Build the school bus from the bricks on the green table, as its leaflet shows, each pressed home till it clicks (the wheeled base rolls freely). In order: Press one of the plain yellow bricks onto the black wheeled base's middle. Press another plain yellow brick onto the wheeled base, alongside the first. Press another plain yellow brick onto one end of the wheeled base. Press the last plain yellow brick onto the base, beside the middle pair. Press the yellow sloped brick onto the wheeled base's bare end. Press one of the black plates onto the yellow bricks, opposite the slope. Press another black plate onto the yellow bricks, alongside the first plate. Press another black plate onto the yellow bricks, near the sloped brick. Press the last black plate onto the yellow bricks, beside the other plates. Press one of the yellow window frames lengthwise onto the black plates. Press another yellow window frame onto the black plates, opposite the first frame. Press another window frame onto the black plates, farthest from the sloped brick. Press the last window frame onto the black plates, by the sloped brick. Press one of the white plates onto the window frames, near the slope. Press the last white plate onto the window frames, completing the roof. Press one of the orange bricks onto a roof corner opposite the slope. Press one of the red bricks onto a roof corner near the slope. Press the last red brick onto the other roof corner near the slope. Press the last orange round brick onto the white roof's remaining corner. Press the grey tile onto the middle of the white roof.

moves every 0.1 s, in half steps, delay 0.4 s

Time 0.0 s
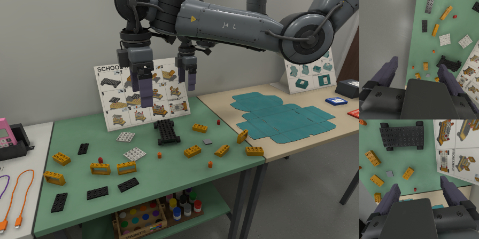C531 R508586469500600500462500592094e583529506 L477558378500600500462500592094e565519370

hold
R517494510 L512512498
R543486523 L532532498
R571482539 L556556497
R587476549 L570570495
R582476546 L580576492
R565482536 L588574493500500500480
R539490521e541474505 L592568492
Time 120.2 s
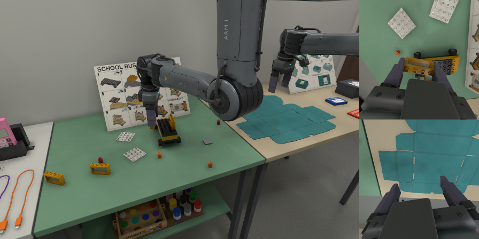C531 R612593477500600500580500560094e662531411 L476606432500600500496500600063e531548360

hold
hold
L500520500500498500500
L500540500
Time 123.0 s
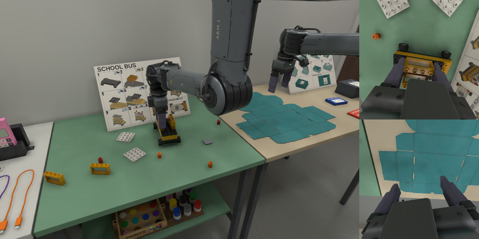C531 R611593477500600500580500560094e662531411 L481618442500600500474500597063e528548367

hold
hold
L500500500500500500510
L500500500500500500509
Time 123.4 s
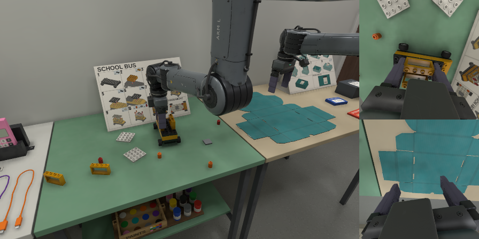C531 R612593477500600500580500560094e662531411 L481618442500600500474500597063e528549366

hold
hold
hold
hold
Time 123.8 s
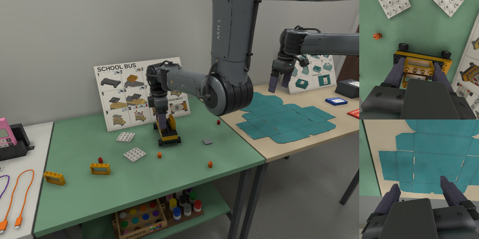C531 R612593477500600500580500560094e662531412 L481618442500600500474500597063e528548366

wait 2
L500472500
L498448499500504500500
L483450484500516500500
L468464465498534501503
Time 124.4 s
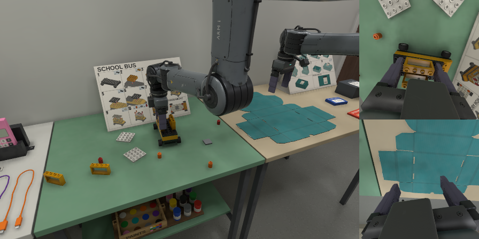C531 R612593477500600500580500560094e662531411 L481618442500600500474500597072e528548366

L448486443498562501500
L429508426500582500500
L422522417500590500500
L422528417500592500500
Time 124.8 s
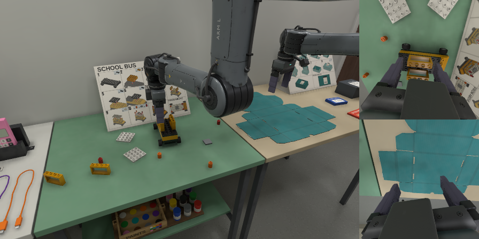C531 R612593477500600500580500560094e662531411 L479609439500600500483500599072e528548364

L422528417500590500500
L422530417500590500500
L422530415498592501500
L422530415501590502500e434498486
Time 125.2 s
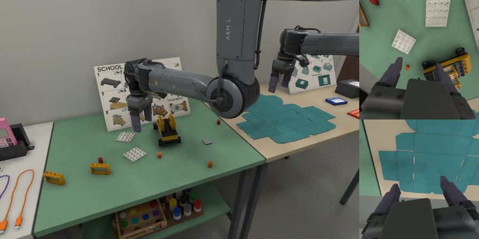C531 R612593477500600500580500560094e662531411 L463611423500600500544500590075e532548364

L425528420501586502500
L431526427500576500500
L448520445500548500500
L466512464
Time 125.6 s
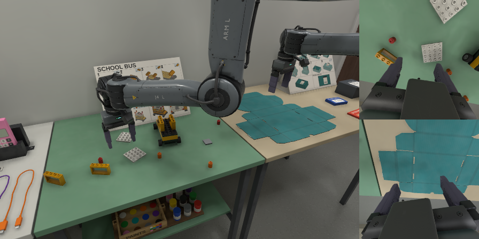C531 R612593477500600500580500560094e662531411 L446618404500600500591500541075e526549367

L485506483500502500500
hold
L500500500
hold
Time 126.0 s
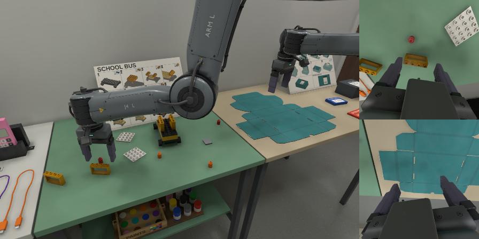C531 R611593477500600500580500560094e662531411 L433623390500600500600500496075e510547360

hold
hold
L500520500500502500500
L500538500
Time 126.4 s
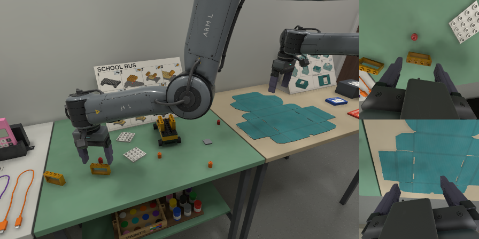C531 R612593477500600500580500560094e662531411 L432623389500600500600500496075e508546359

L501538498
L500530500
L501520502
L501510502
L500504500
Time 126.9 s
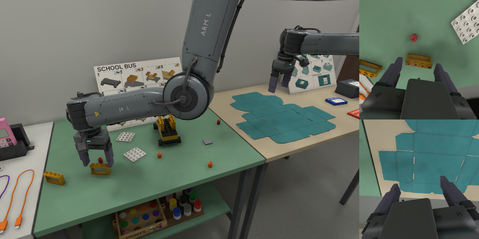C531 R612593477500600500580500560094e662531411 L432627389500600500600500495075e506546357

hold
hold
L500500500498500501478
hold
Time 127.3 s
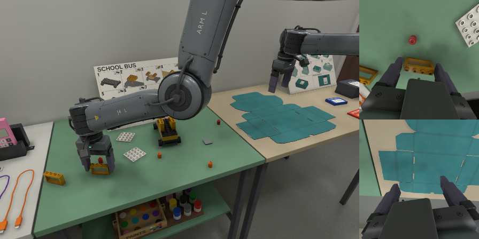C531 R612593477500600500580500560094e662531411 L432632389500600500600500495075e505545356

L500500500500500500500
hold
hold
hold
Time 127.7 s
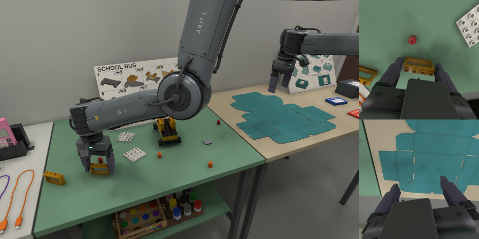C531 R612593477500600500580500560094e662531411 L432632389500600499600500495075e505545355

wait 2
L501474502
L503448503
L518444514500496500500
L541448529500492500500
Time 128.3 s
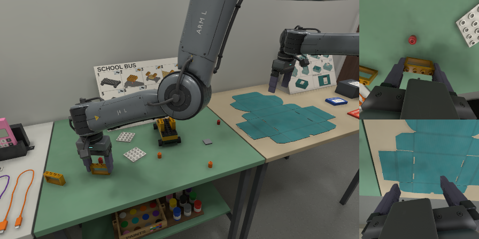C531 R612593477500600500580500560094e662531411 L432632389500600500600500495063e505545355

L568456546500490500500
L587462558499486498500
L593466564499484498500
L594466566500486500500
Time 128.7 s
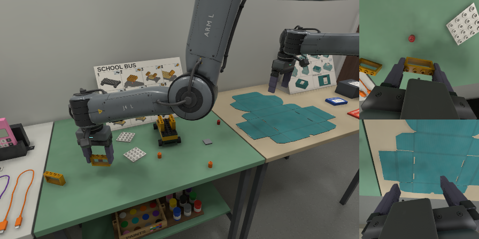C531 R611593477500600500580500560094e662531411 L434622391499600500600501497063e509546358

L593468564500486500500
L593468564499486498500
L591468565501486498500
L591472565502484499500
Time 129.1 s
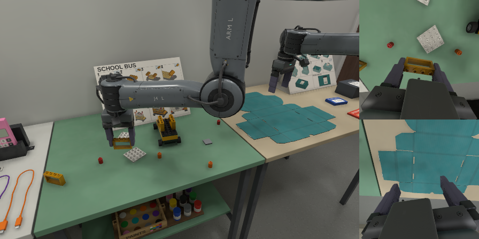C531 R612593477500600500580500560094e662531411 L453613404499600500600501507063e526548366

L588482562500486500500
L581494555499488498500
L559506543
L538514525
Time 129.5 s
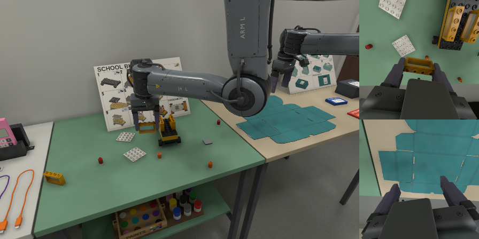C531 R612593477500600500580500560094e662531411 L474606418500600500598500519063e540547364

L517510510
hold
hold
hold
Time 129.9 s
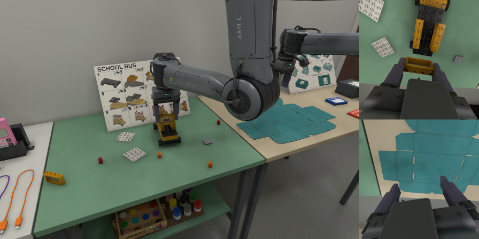C531 R612593477500600500580500560094e662531411 L489605429500600500597500526063e540546358

L498520501
L501540502500498500500
L500542500
L499534498
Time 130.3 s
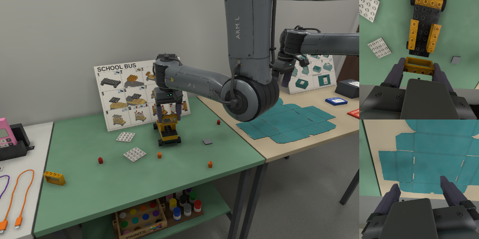C531 R612593477500600500580500560094e662531411 L491606430500600500597500526063e539546357

L500522500
L501512502
L500506500
L500504500
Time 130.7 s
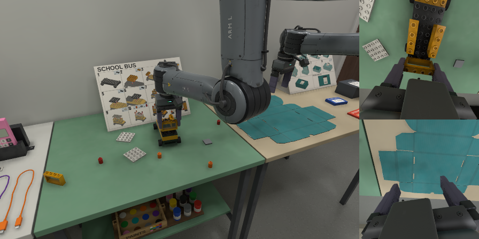C531 R612593477500600500580500560094e662531411 L491614430500600500596500526063e534547355

L500504500
hold
L500502500
L500504500
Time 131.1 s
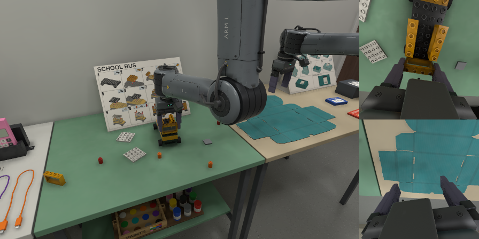C531 R612593477500600500580500560094e662531411 L491616430500600500596500526063e531547353

hold
hold
hold
L500506500
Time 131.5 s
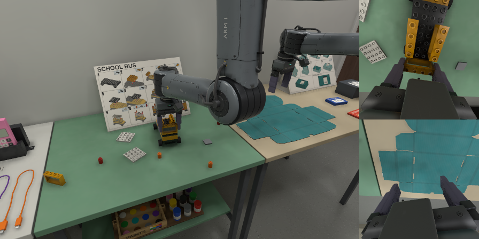C531 R612593477500600500580500560094e662531411 L491617430500600500596500526063e530547353

L500512500
L499516498
L501516498
L501514496
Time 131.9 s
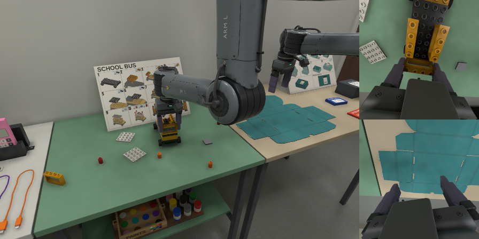C531 R612593477500600500580500560094e662531411 L491617430500600500596500526063e530547353

hold
L502508493
L502502493
L501502496
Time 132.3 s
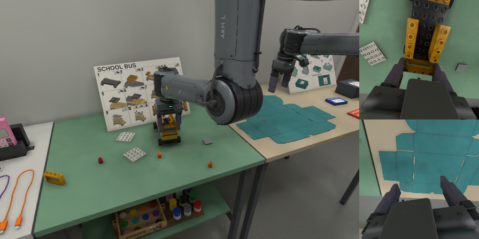C531 R611593477500600500580500560094e662531411 L490618431500600501596500526063e529547353

hold
hold
L499500498500500500510
L499500498500500500509
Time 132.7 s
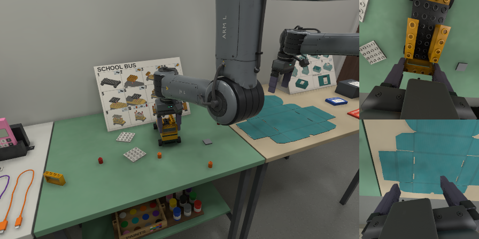C531 R612593477500600500580500560094e662531411 L491618430500600500596500527063e530547353

hold
hold
hold
hold
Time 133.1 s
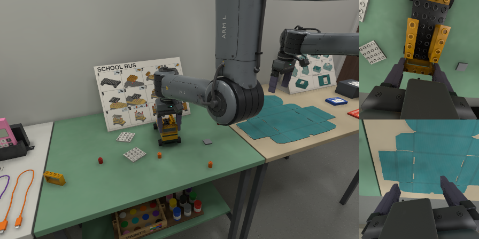C531 R612593477500600500580500560094e662531411 L491618430500600500596500526063e529547353

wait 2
L500474500
L498448499500498500500
L483448492500486500500
L464464481500470500503
L435484463500446500500
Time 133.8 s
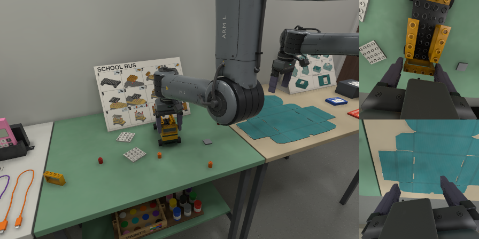C531 R612593477500600500580500560094e662531411 L490618430500600500596500526072e530547353

L413502451498426501500
L403512447498418501500
L401516447500416500500
L403518445500414500500
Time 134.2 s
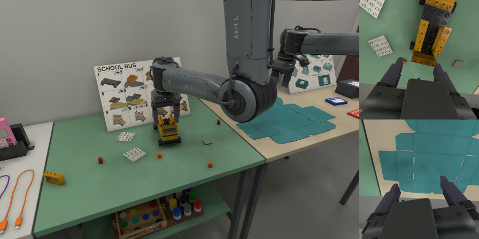C531 R612593477500600500580500560094e662531411 L486608428500600500593500537072e538546357

L401518445499414502500
L399518446499416502500
L399518446499416502500
L399520446501414502500
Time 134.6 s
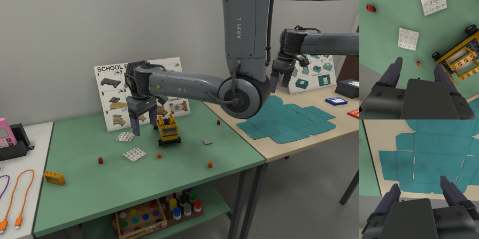C531 R612593477500600500580500560094e662531411 L466610416501600500555499583075e537547363

L398520444501414502500
L399518446498416501500
L399518446498416501500
L399518446499416502500
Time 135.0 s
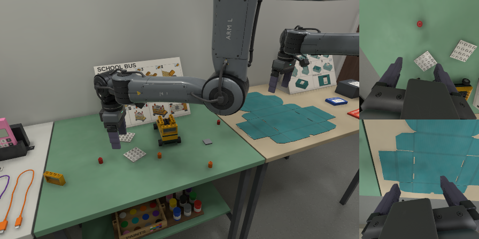C531 R612593477500600500580500560094e662531411 L445614404501600500493500600075e527548369

L403518447499418502500
L408516450498428501500e403468507
L416512454500442500500
L437510463501466502500
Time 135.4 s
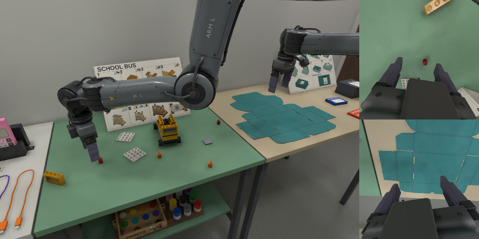C531 R612593477500600500580500560094e662531411 L422618392501600500433500575075e509547374

L459508478
L483504490
L495500497
hold
